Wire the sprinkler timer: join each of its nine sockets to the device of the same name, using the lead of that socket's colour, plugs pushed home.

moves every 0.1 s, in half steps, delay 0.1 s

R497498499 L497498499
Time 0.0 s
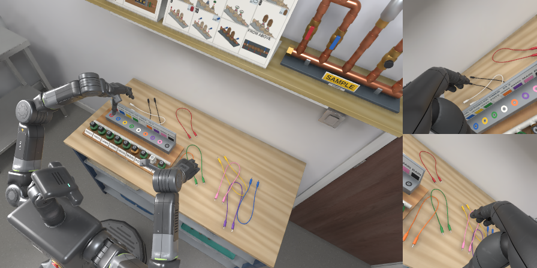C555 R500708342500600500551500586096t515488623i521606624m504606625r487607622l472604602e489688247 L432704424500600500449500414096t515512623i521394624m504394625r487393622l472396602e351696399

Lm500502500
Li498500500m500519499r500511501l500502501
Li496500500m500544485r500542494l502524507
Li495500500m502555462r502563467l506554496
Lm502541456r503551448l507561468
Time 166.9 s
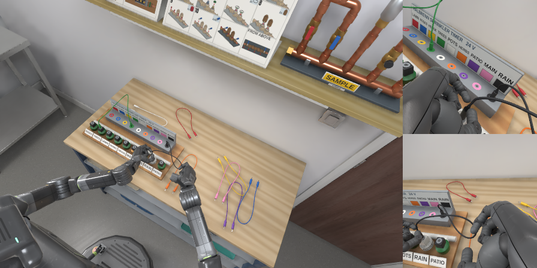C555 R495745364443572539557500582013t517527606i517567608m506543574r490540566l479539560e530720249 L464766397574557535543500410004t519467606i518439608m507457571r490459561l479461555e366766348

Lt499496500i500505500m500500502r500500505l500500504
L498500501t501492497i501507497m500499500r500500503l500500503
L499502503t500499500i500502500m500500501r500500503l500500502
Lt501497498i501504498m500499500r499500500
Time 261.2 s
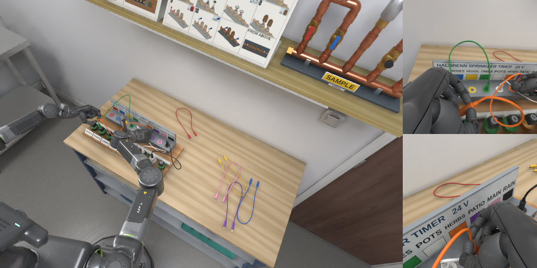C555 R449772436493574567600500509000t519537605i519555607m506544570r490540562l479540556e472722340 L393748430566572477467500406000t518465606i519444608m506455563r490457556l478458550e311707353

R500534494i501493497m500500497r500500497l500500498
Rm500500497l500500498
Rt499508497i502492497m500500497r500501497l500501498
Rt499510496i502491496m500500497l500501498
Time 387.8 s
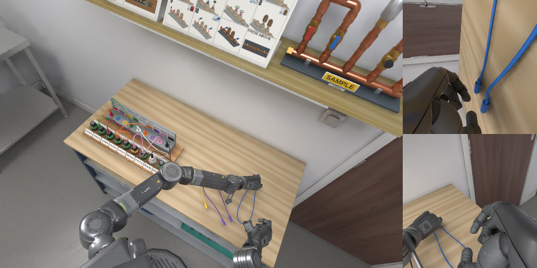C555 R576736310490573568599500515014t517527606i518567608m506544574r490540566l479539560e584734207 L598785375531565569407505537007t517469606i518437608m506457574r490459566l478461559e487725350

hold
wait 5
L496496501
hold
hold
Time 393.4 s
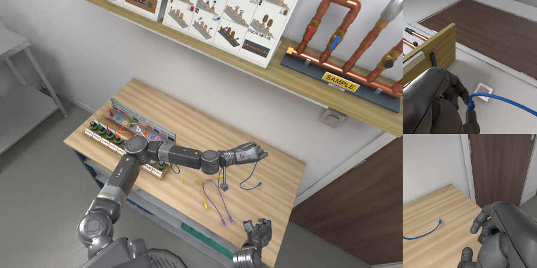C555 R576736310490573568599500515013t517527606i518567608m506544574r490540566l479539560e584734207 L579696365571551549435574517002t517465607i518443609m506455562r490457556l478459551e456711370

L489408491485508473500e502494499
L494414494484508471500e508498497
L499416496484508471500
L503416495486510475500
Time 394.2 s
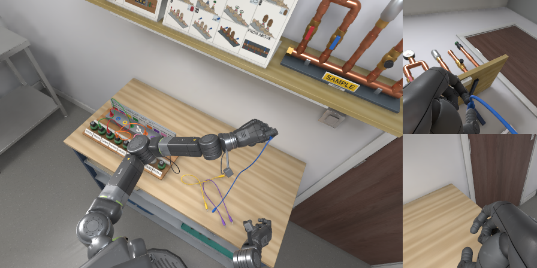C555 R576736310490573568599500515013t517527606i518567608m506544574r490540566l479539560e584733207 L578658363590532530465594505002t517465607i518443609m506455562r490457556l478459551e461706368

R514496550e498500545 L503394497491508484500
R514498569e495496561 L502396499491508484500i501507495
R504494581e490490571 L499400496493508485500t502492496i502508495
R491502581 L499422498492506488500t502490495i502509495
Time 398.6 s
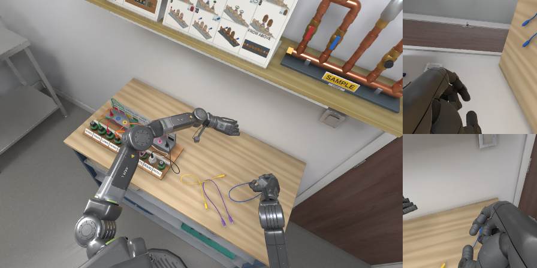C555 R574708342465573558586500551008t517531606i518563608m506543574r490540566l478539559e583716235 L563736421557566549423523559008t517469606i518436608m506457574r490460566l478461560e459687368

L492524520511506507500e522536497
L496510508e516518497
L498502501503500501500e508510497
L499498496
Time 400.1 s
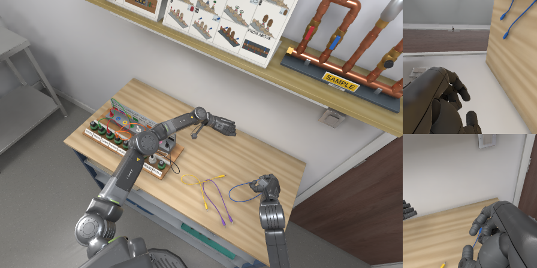C555 R575708342465573558586500551008t517531606i518563608m506543574r490540566l478539559e583716235 L562742426556565552425513565008t517469606i518436608m506457574r490460566l478461560e463695367

B500500488
B500499472
B500499455
B500499443
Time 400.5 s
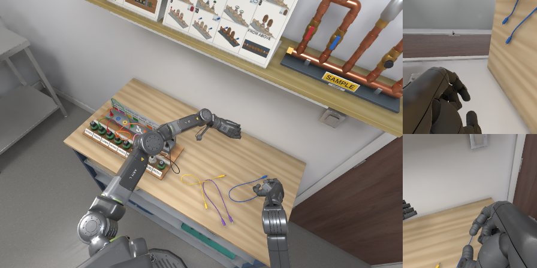C555 R580708336469573560589500546008t517531606i518563608m506543574r490540566l478539559e583716231 L571742421559565548429513569008t517469606i518436608m506457574r490460566l478461560e467695367

B500498435
B501498434
B501499438
B500499447
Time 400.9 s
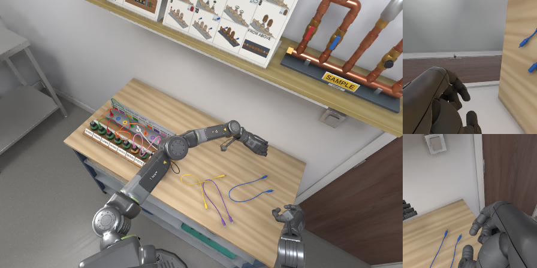C555 R596708312481573565596500528008t517531606i518563608m506543574r490540566l478539559e578716209 L604742396567565536443513581008t517469606i518436608m506457574r490460566l478461560e490695365

B500499459
B500499475
hold
hold
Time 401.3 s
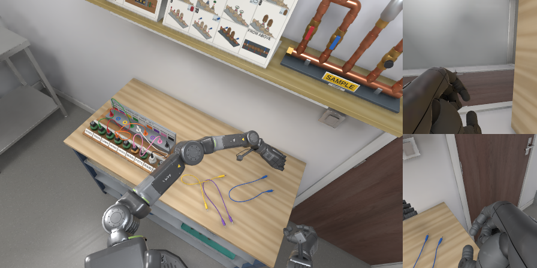C555 R602708298488573567598500518008t517531606i518563608m506543574r490540566l478539559e573716195 L619742381570565529452513587008t517469606i518436608m506457574r490460566l478461560e506694361

hold
hold
hold
hold
R499500496 L499500496
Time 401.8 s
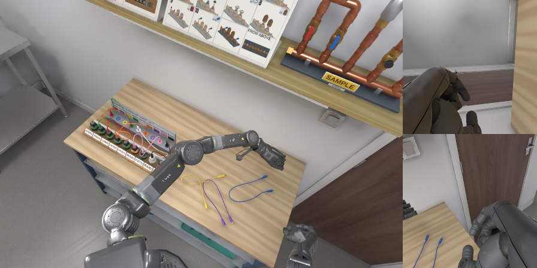C555 R602708298487573567598500518008t517531606i518563608m506543574r490540566l478539559e573716195 L618742382570565529452513587008t517469606i518436608m506457574r490460566l478461560e506695361

R499510498e498528513 L497510497e499522504
R499528498e499556521 L497526499e497542509
R497544499e500576525 L497544499e496560512
R499554498e499582523 L499554498e498566513
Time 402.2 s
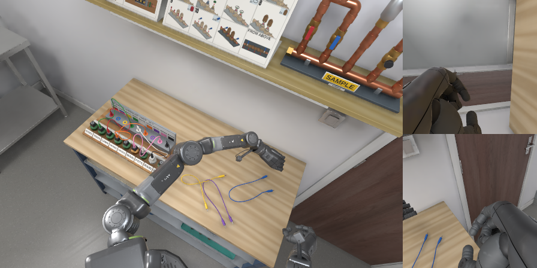C555 R602711298487573567598500518008t517531606i518563608m506543574r490540566l478539559e573722197 L618745382570565530452513587008t517469606i518436608m506457574r490460566l478461560e505698362

R499554498500500500500e499578521 L499554498500500500500e498564513
R499548498e502566518 L499546496e497556511
R499538498e503558516 L499538496e497548511
R499536498e505556515 L497534497500500500500e497544511
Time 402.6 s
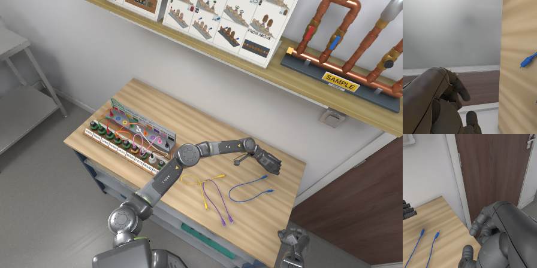C555 R603723298487574567598501518008t517531606i518563608m506543574r490540566l478539559e573738201 L619757382570565529452513587008t517469606i518436608m506457574r490460566l478461560e504711365

R497540497e506560517 L499538496e498548513
R499542496e506564519 L499542498e497552516
R497542497e506566523 L499540496e495554516
R497532497e506560525 L497528497e493548517
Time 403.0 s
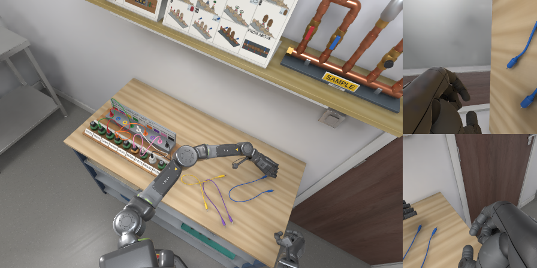C555 R602731298487574567598501518008t517531606i518563608m506543574r490540566l478539559e574750204 L619766382570565529452513587008t517469606i518436608m506457574r490460566l478461560e503721368

R495516497e507548527 L497512497e493538517
R497500497e501526523 L497498497e495522510
hold
hold
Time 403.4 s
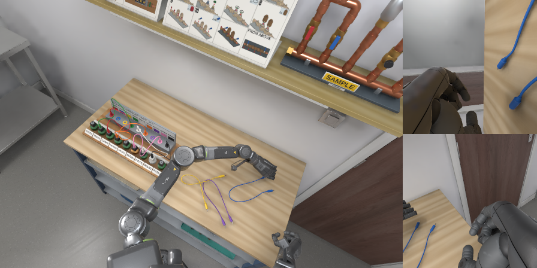C555 R602736298487573567598501518008t517531606i518563608m506543574r490540566l478539559e575760210 L619771382570565529452513587008t517469606i518436608m506457574r490460566l478461560e501729372

R497502497500500500500
R499502498
hold
L499490496
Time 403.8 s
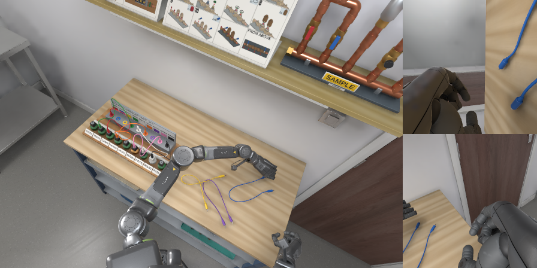C555 R602736298488573567598500518008t517531606i518563608m506543574r490540566l478539559e575760210 L618770382570565529452513587008t517469606i518436608m506457574r490460566l478461560e501728372

L497478497
L497458497
L497440497
R499498496 L499424496
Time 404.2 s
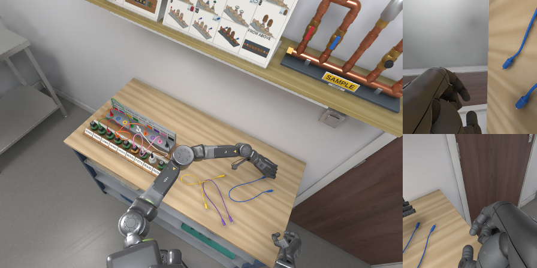C555 R602736298487573567598500518008t517531606i518563608m506543574r490540566l478539559e575760210 L618766382570565529452513587008t517469606i518436608m506457574r490460566l478461560e500726372

L498412494
L491414484
L484422470
L474440452
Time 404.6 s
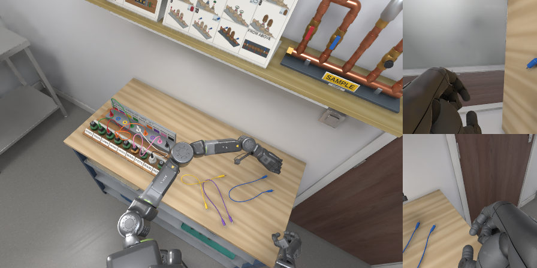C555 R602736298487573567598500518008t517531606i518563608m506543574r490540566l478539559e575760210 L618750381570565529452513587008t517469606i518436608m506457574r490460566l478461560e499717371

L465454438
L458466423
L453472416
L452474413e456442494
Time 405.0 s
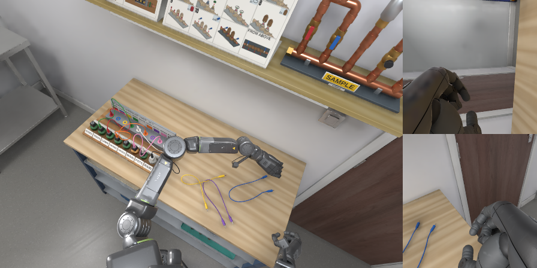C555 R602736298487573567598500518008t517531606i518563608m506543574r490540566l478539559e575760210 L611740369570565530452513587008t517469606i518436608m506457574r490460566l478461560e490708373

L452474413
L455476414500500500500
L455476414
L453476414e471446476
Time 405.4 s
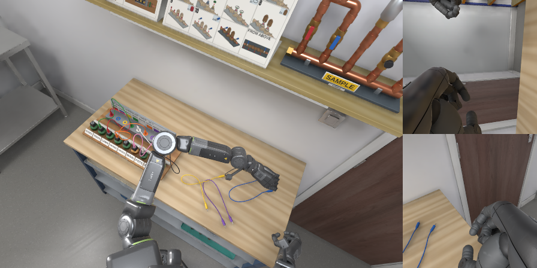C555 R602736298487573567598500518008t517531606i518563608m506543574r490540566l478539559e575760210 L602735352570565530451513586008t517469606i518436608m506457574r490460566l478461560e482695370

L453474414e473450475
L452476413e476446466
L455474414e478436453
L457478420e479440450
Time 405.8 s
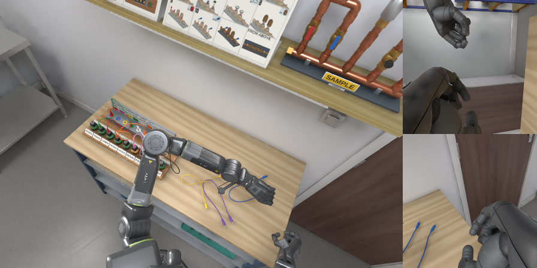C555 R602736298487573567598500518008t517531606i518563608m506543574r490540566l478539559e575760210 L592730335570565530452513587008t517469606i518436608m506457574r490460566l478461560e475683364

L462480430e482454459
L470486447e487472475
L480490465e493484485
L489494480e497492492
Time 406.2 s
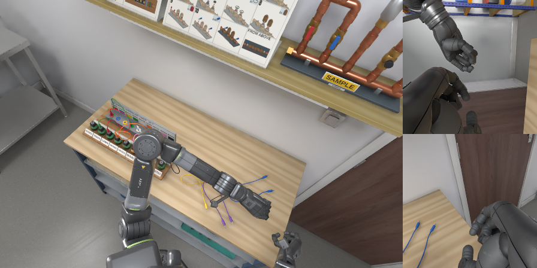C555 R602736298487573567598500518008t517531606i518563608m506543574r490540566l478539559e575760210 L584726321570565530452513587008t517469606i518436608m506457574r490460566l478461560e471672355

L495498491e501498497
Le501502502
hold
hold
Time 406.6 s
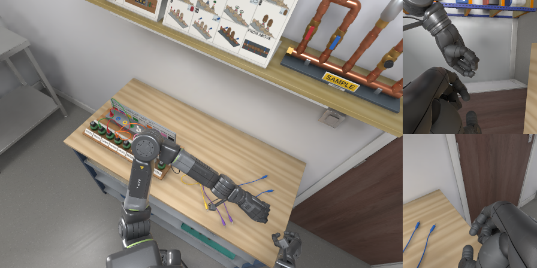C555 R602736298487573567598500518008t517531606i518563608m506543574r490540566l478539559e575760210 L583726319570565530452513587008t517469606i518436608m506457574r490460566l478461560e470671354

hold
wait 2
L499500498
hold
hold
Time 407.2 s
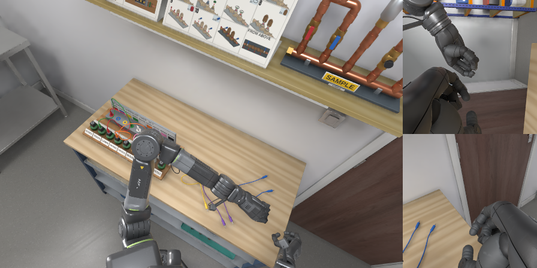C555 R602736298487573567598500518008t517531606i518563608m506543574r490540566l478539559e575760210 L583726319570565529452513587008t517469606i518436608m506457574r490460566l478461560e470671354

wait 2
L501496497501502497500
L505494496
L511494494503504495500
L515492493504508494500
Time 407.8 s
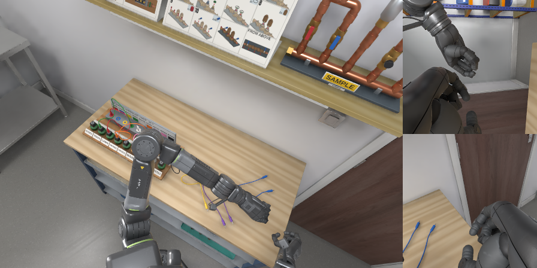C555 R602736298487573567598500518008t517531606i518563608m506543574r490540566l478539559e575760210 L583726318571564529453513587008t517469606i518436608m506457574r490460566l478461560e471671354

L519490494506510492500e517510507
L523488494505510490500
L529484492506510485500
L535482491507512483500
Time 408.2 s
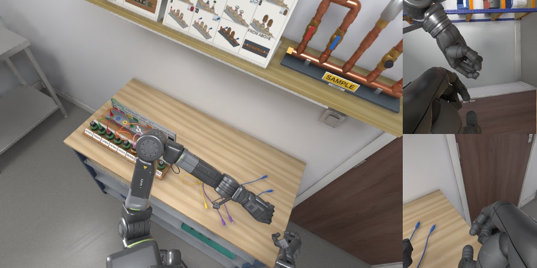C555 R602736298487573567598500518008t517531606i518563608m506543574r490540566l478539559e575760210 L588724317576559527458512590008t517469606i518436608m506457574r490460566l478461560e474673355

L539480491508512480500e529512505
L542478494510512478500e533520510
L546474500511512475500e534518506
L551470500512512473500e536514501
